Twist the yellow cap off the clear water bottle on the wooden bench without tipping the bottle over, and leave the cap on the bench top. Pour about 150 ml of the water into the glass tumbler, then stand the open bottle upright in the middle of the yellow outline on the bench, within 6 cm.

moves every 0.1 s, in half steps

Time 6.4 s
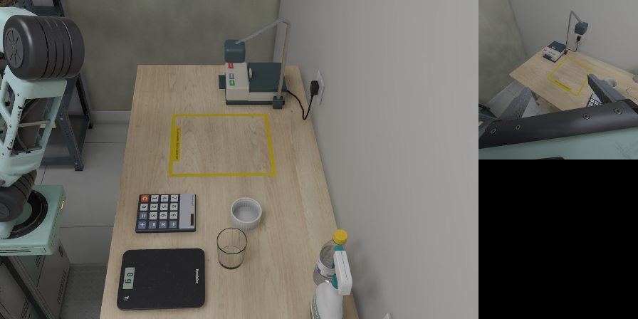C547 R401670490570550550567477430110e423611412

hold
R520506503
R552518508
R588530511
R612538514501502502500
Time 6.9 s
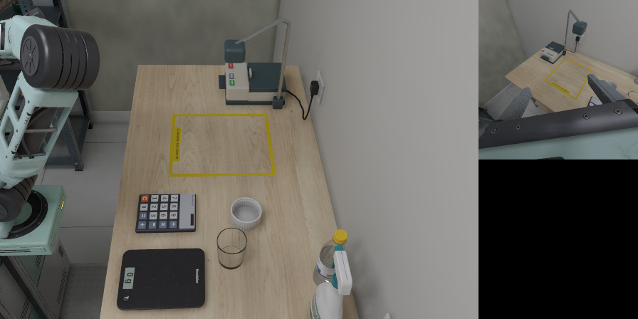C547 R413674492570550550567477429110e429614410

R627544512503506503500
R630548510503508505500
R631548505503512505500
R632548501505518505500e552548469
R635550491505526504500e546546475
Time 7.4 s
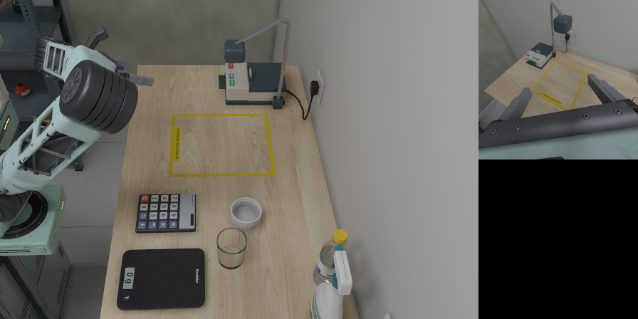C547 R446687493573552544560482422110e445626400

R635552483505530504500e540544482
R633550474507534504500e535540485
R631550467507538506495e534538489
R627550458507542504500e532540490
R628552450505544504492e532542490
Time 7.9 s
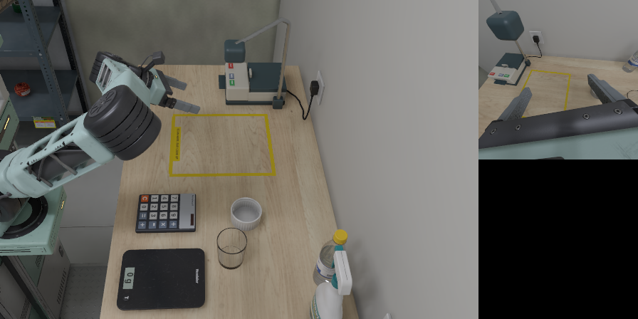C547 R479700485582553522533488406102e454637396

R621552442506542502500e530544488
R619550437506542502496
R614550430508542500500
R612550425508542500497
R607552419506542500500
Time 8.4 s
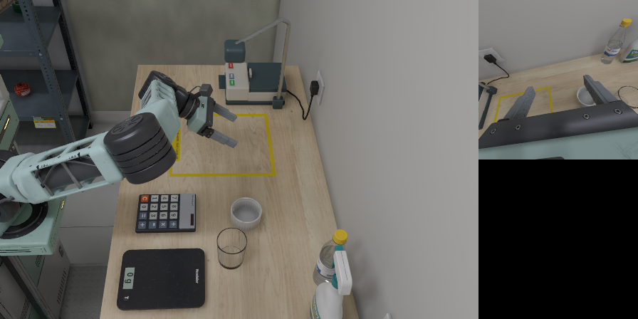C547 R509713468584554496498494400095e461648392

R604552416506542500496
R601552411507544498500
R597552408505544497497e523556483
R592552407503542497500e523560490
R588554404503542497500
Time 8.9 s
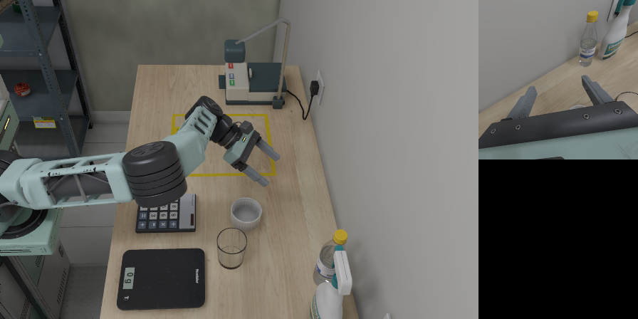C547 R534727445578554467462499408088e467661389

R585554401501544496500
R581556400499546496500
R574556404499544496500
R569556407499542498497
R560550415499536498497
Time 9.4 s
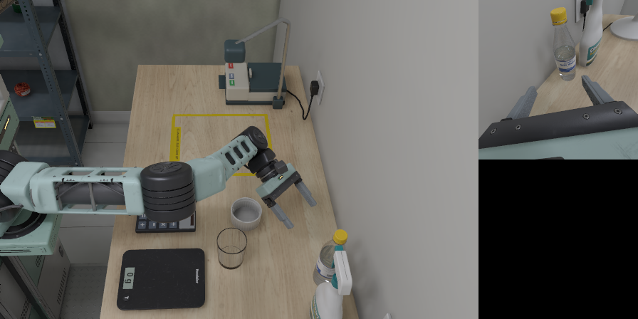C547 R554742421561552441430500428088e472676390

R550546429499528498497
R540538443499518498497
R532534457500510500500
R525524469
R516516479
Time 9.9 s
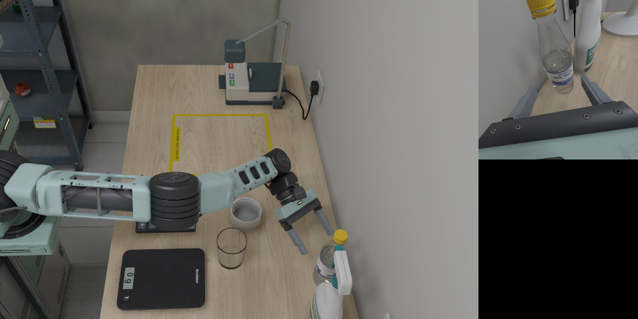C547 R563751408554552433422500437085e474687393

R507506489
hold
hold
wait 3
R497496503
hold
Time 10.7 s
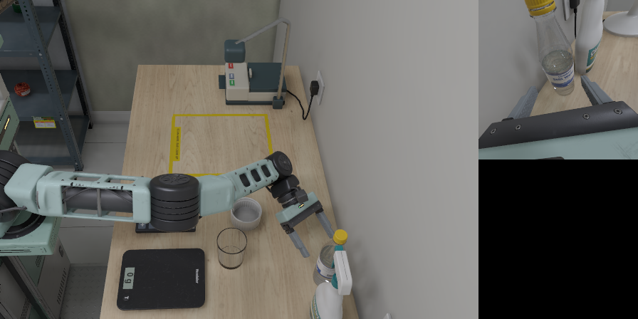C547 R563751408554552434423500437085e474688393

R497496503
hold
hold
R507508483
R518518463500500500497
R526528449
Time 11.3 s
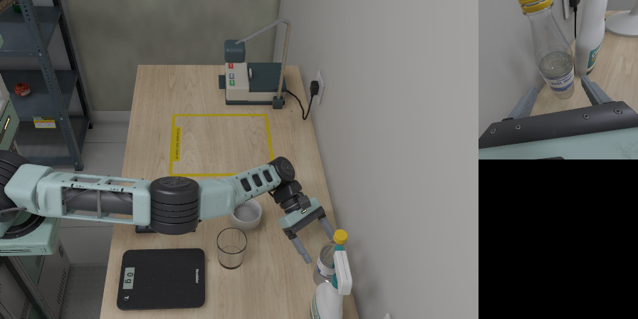C547 R566754403554552433422500437085e474689392

R529528454
R527526462
R523520469
R514514479
R508510488
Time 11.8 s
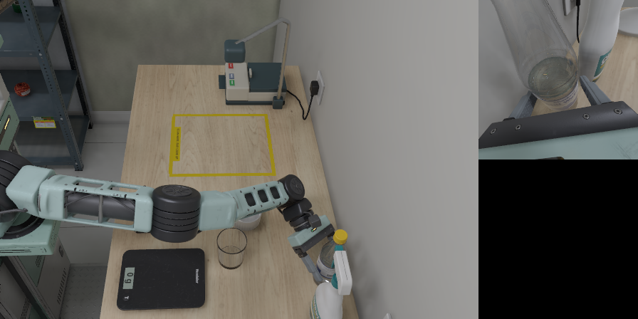C547 R572760395554552434422500437082e474695391

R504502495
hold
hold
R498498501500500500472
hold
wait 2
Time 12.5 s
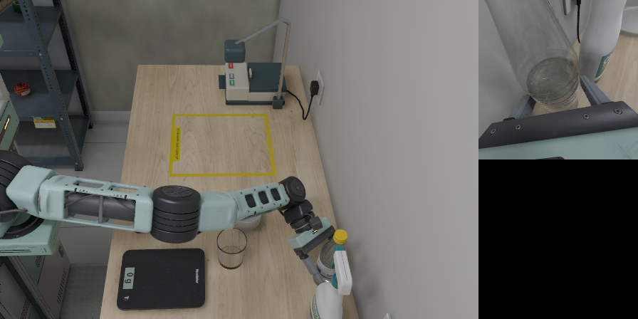C547 R572760394554552434422500437067e474696391

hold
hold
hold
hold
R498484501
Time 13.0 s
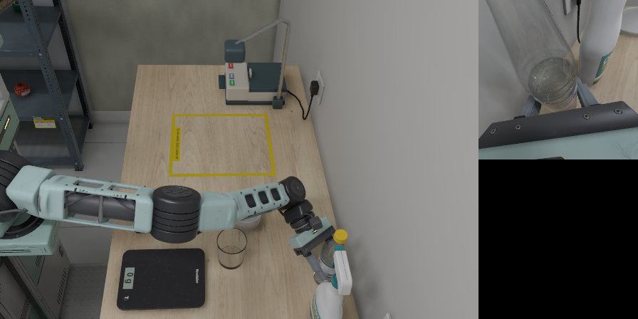C547 R572760394554552434423500437058e474696391

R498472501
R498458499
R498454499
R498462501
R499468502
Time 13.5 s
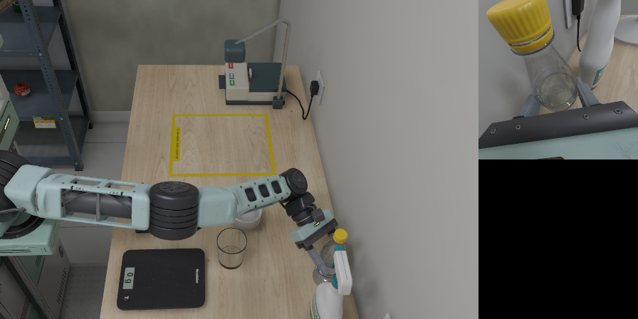C547 R572752394554552434423500437060e474691389

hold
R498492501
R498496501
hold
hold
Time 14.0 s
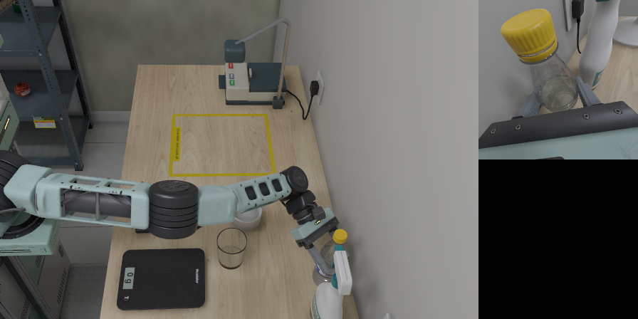C547 R572750394554552434422500437062e474689389

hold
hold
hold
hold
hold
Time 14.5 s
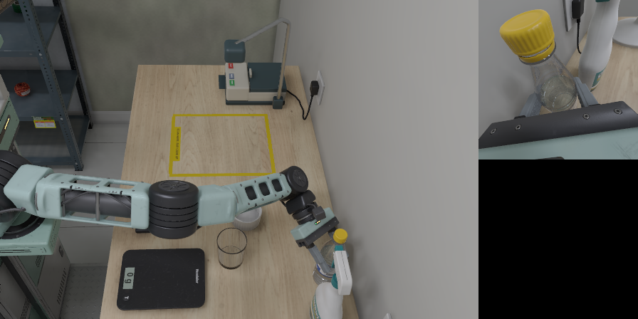C547 R572750394554552434422500437057e474689389

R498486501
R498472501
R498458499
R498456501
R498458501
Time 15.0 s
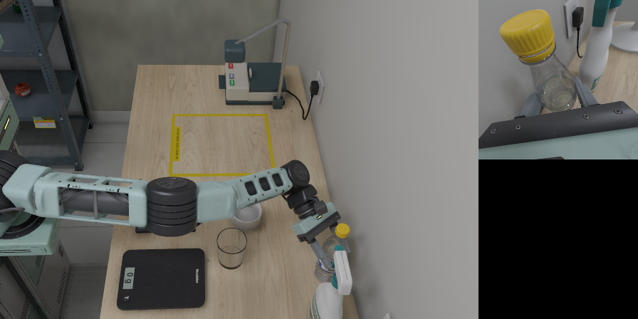C547 R572744394554552434423500437057e473686388

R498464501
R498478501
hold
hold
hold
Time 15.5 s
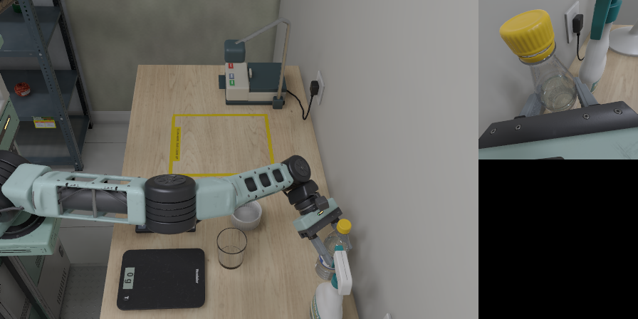C547 R572740394554552434423500437057e473683388

R485476519498498499500
R471456540498494499500e492470490
R455442567501482498500e487450478
R447448579500474500500
R444456591500466500500
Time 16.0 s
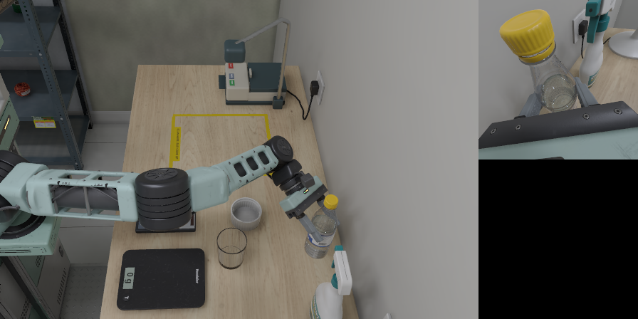C547 R564730408563551441432500427057e470674385

R444466591500462500500
R445476589500458500500
R445480589500458500500
R444486591500458500500
R445490589500460500500
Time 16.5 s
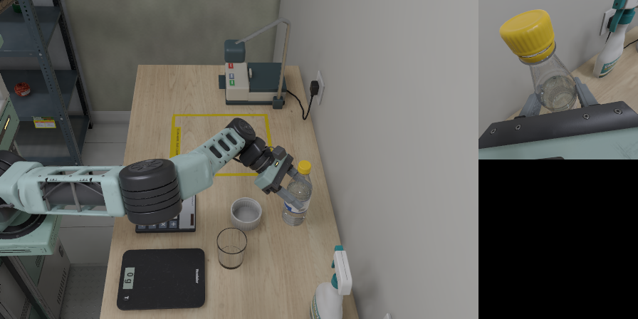C547 R550726429579551467461500408057e466664380

R443496588500458500500
R442500590500458500500
R443502588500458500500
R443506586500458500500e499502496
R447512581500458500500
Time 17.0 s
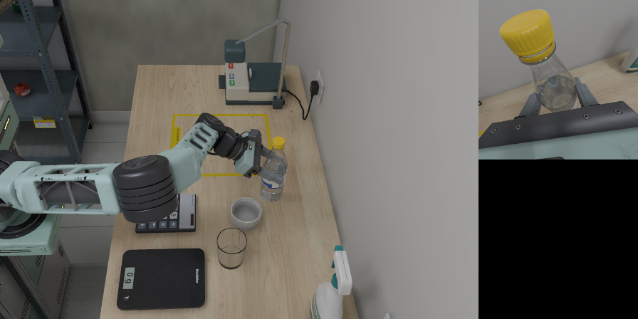C547 R537727451586551496496500400057e464660379

R448516577500460500500
R450518576500458500500
R452522572500458500500
R456528565500460500500
R457532561500462500500
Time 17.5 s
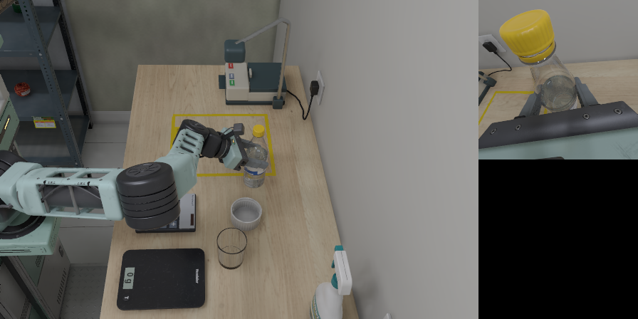C547 R525733469582551526531500405057e465664378

R458536557500466500500
R461542554500472500500
R465548544500480500500
R474548534500488500500
R482542520
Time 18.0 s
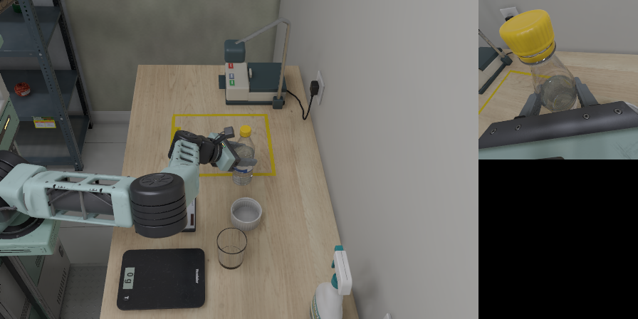C547 R517745480575551541548500412057e469673380

R489536511
R495526505
R495516503
hold
R498500501
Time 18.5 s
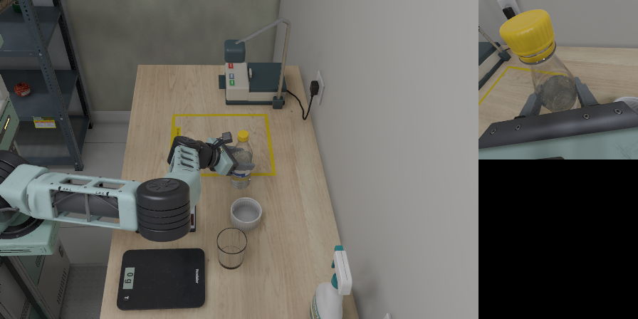C547 R517750480575551541548500412057e471679382

hold
hold
hold
R498496501
hold
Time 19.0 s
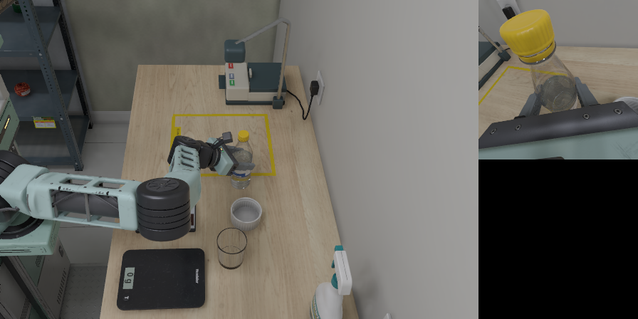C547 R517750481575551541548500412057e471679382

hold
hold
R498498499500500500538
hold
hold
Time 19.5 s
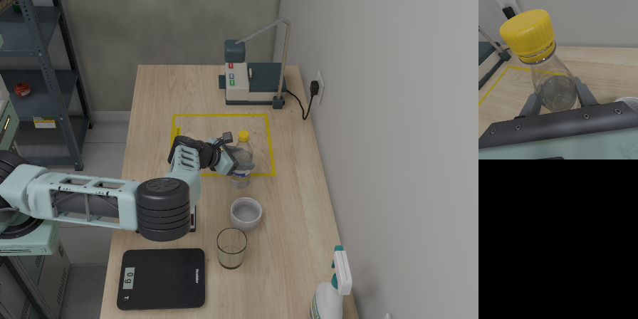C547 R517750481575552541548500412059e471679382

hold
R498498501
hold
R490490497
R474466489
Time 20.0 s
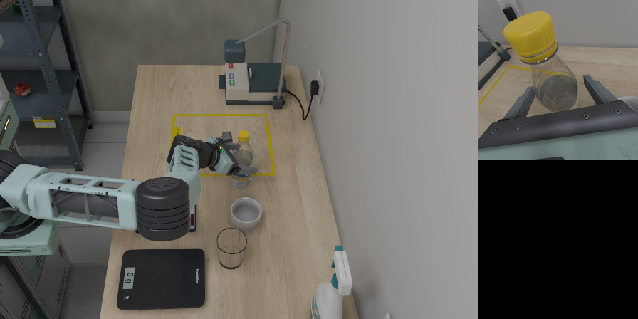C547 R516749480575552541548500412095e471678381

R462434481
R458404478499500502500
R466392480495502509500
R476396487489502524500
R485410494490508539500
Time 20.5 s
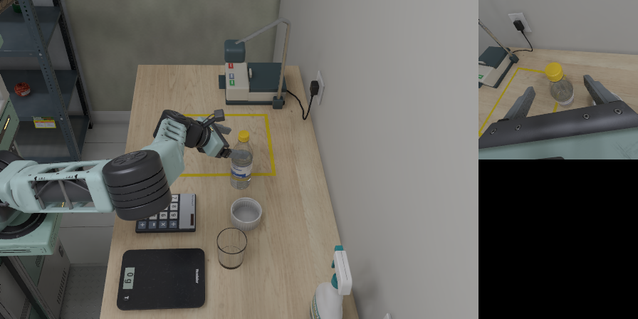C547 R508727475570561538547501412095e462655377

R494426498502526552500
R497442503516546562484e468440525
R500456506528564566500
R501466504530576564466
R501472504527584559500
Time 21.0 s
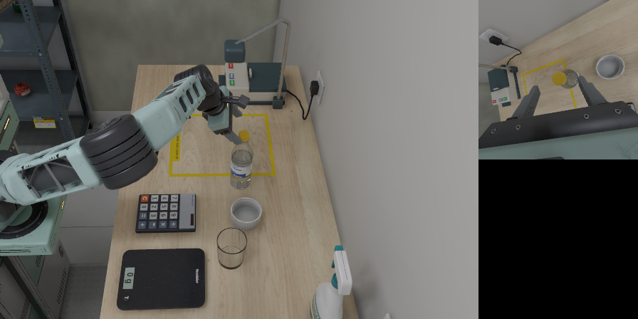C547 R509714476545586524493530405061e455641383

R502476507522588556469
R504478507517592552500
R504482507514592549484e520514555
R504486507507590543500e520516557
R504490507502586540494
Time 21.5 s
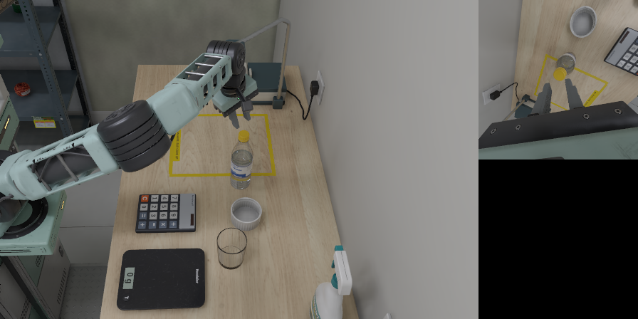C547 R510710478519598510419521445021e459643395

R502492507497580532500
R503494505498572524500
R503496503495562517500
R503498503496554514500
R503500505497544512500
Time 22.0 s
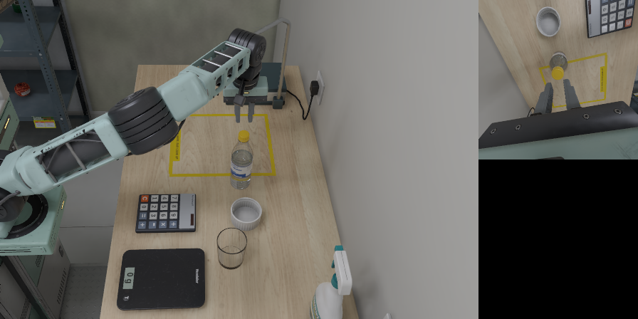C547 R512709479503600502400503498022e461645407

R503500505496534507500
R503502505497522503500
R501502502499512502500
R499502502500506500500
hold
